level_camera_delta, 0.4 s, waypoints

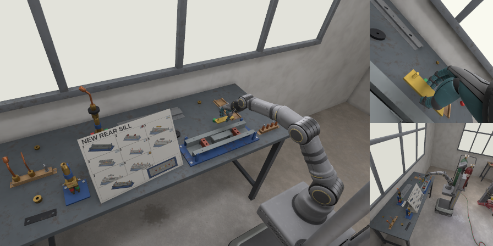R 280 849 988, 0 100 0, -47 0 88, 27, tips 13 18 104, 20 57 105, 5 57 105. Base. Camera 960, 4 67 74, 100 -7 0

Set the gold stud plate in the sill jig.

R489505453500500500485t502520494i499489497m500490497 B500500500
